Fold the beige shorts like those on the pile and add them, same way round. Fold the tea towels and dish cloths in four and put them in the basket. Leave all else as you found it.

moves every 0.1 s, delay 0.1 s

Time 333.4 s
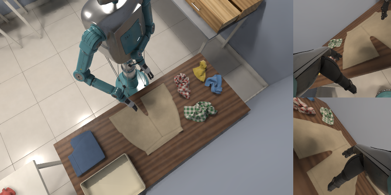C573 R466834333500600500580500440096t515488623i521606624m504606625e383762374 L497820399500600500420500560096t515512623i521394624m504394625e502774484

hold
B500499497
B500497491
B501495482
B502492472
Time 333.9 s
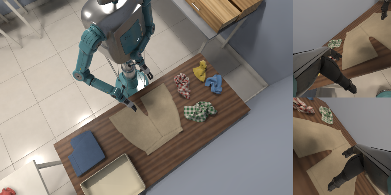C573 R463834332500600500579500439096t515488623i521606624m504606625e382762375 L496820398500600500421500561096t515512623i521394624m504394625e502774483

B502490463
B501488455
B501485447
B502483440
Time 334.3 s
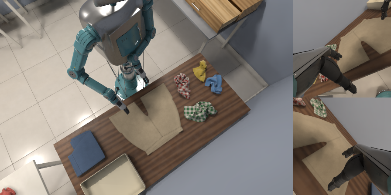C573 R446834327500600500571500430096t515488623i521606624m504606625e372762378 L487820389500600500429500570096t515512623i521394624m504394625e503774473

B503482434
B503480430
B502479426
B502478422
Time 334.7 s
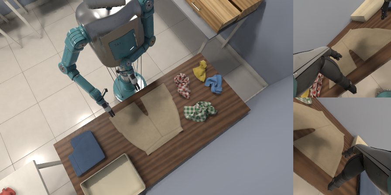C573 R417834323500600500556500417096t515488623i521606624m504606625e355762388 L469820375500600500444500583096t515512623i521394624m504394625e502774456

B502478420
B502477419
B502477419
B502478420
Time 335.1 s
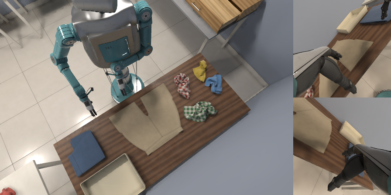C573 R381834327500600500534500406096t515488623i521606624m504606625e337762405 L444820365500600500466500594096t515512623i521394624m504394625e496774435

B502479423
B503480427
B503481431
B502482436
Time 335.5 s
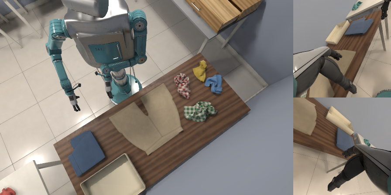C573 R349834339500600500511500401096t515488623i521606624m504606625e323762425 L419820361500600500489500599096t515512623i521394624m504394625e486774417

B502483442
B502486450
B501488458
B501491466
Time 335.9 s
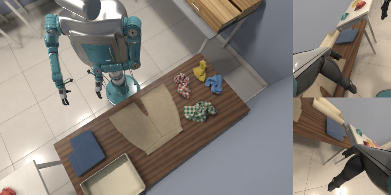C573 R329834350501600500496500400096t515488623i521606624m504606625e317762441 L402820361500600500504500600096t515512623i521394624m504394625e475774405

B501493474
B501496484
B501498493
hold
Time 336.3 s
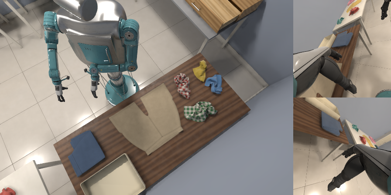C573 R320834358500600500488500401096t515488623i521606624m504606625e315762450 L393820363500600500512500599096t515512623i521394624m504394625e469774400

hold
hold
hold
hold
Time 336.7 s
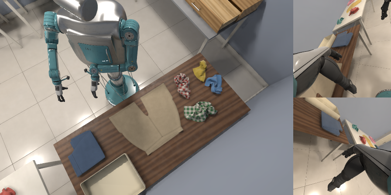C573 R320834357500600500488500401096t515488623i521606624m504606625e315762450 L393820362500600500512500599096t515512623i521394624m504394625e469774400

B508498500
B521495499
B536492498
B548490497
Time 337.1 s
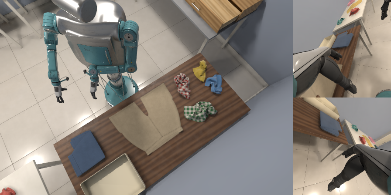C573 R319833355500600499487499401096t515488623i521606624m504606625e314762446 L392819360500600499512501599096t515512623i521394624m504394625e468774396

B553488497
B552488497
B544490498
B532493498
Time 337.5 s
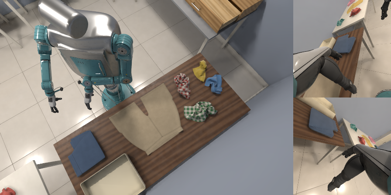C573 R309834331500600500486500401096t515488623i521606624m504606625e306762426 L383820335500600500513500599096t515512623i521394624m504394625e460774375

B517496499
hold
hold
hold
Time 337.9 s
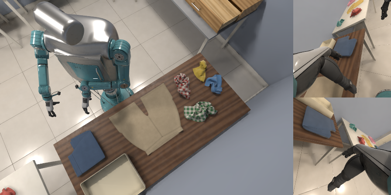C573 R307834325500600500486500401096t515488623i521606624m504606625e303762417 L380820329500600500514500599096t515512623i521394624m504394625e456774365

hold
hold
hold
hold
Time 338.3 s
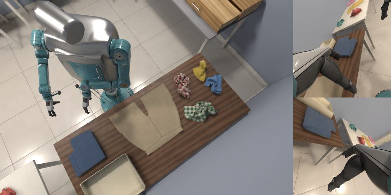C573 R307834325500600500486500401096t515488623i521606624m504606625e303762418 L380820329500600500514500599096t515512623i521394624m504394625e457774366

hold
B498502500
B494507500
B488514501
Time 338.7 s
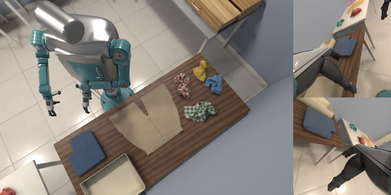C573 R307834326500600500486500401096t515488623i521606624m504606625e303762418 L381820330500600500514500599096t515512623i521394624m504394625e457774366

B483521501
B477528501
B472534502
B467539502
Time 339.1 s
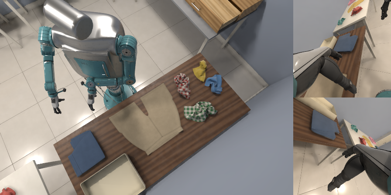C573 R317834331500600500487500401096t515488623i521606624m504606625e313762424 L390820335500600500513500599096t515512623i521394624m504394625e466774372

B464544502
B461547502
B458550502
B456552502
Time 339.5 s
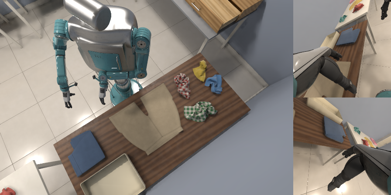C573 R341834345500600500487500401096t515488623i521606624m504606625e333762436 L414820350500600500513500599096t515512623i521394624m504394625e487774385

B456553503
B456553503
B457552502
B458550502
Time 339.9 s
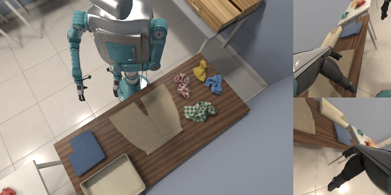C573 R367834361500600500488500401096t515488623i521606624m504606625e358762451 L440820366500600500512500599096t515512623i521394624m504394625e513774402

B461547502
B464543502
B467539502
B472534502
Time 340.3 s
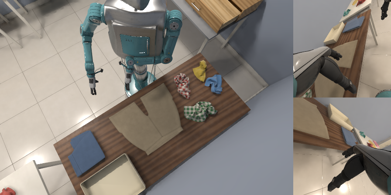C573 R389833375500600500489500401096t515488623i521606624m504606625e381762465 L463820381500600500511500599096t515512623i521394624m504394625e536774417

B477528502
B482522501
B487515500
B494508500
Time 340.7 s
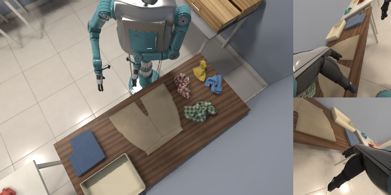C573 R402833383500600500489500401096t515488623i521606624m504606625e395762474 L476820389500600500511500599096t515512623i521394624m504394625e550774426

hold
hold
hold
hold
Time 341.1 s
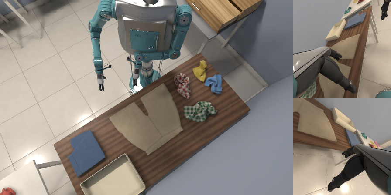C573 R403834383500600500489500401096t515488623i521606624m504606625e397762475 L476820389500600500511500599096t515512623i521394624m504394625e552774428

hold
hold
hold
R506496495500496500500t500502501i500498501m500497500 L508494491500501500500t500498501i500502501m500503500
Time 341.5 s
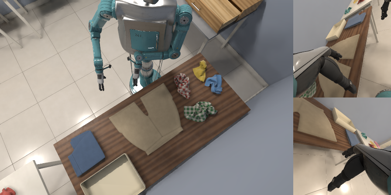C573 R403834383500600500489500401096t515488623i521606624m504606625e397762475 L476820389500600500511500599096t515512623i521394624m504394625e552774428

R513490490500493500500t500508501i500492501m500492500 L518488481500502499500t500492501i500508501m500508500
R520485486500489500500t500511501i500489501m500488500 L528483472500502499500t500489501i500511501m500512500
R524483484500487500500t500512500i500487500m500488500 L532480467500503498500t500488500i500513500m500512500
R526481484500486500500t500512500i500489500m500488500 L533477464500503498500t500488500i500511500m500512500
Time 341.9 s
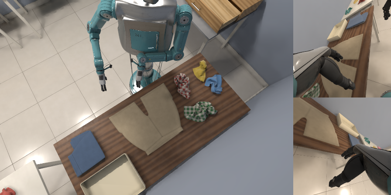C573 R409829379500600500501500400084t515497624i521596626m504597625e395761472 L485814381501600500513500599084t515503624i521404626m504403625e558773424

R528481485500486500500t500512500i500489500m500488500 L533478465499503498500t500488500i500511500m500512500e528489477
R529482486500486500500t500514500i500488500m500488500 L533479466499503498500t500486500i500512500m500512500
R530482487500486499500t500513500i500489500m500488500 L533479466500503498500t500487500i500511500m500512500
R530482489500485499500t500503500i500498500m500499500 L531480466500504498500t500497500i500502500m500501500
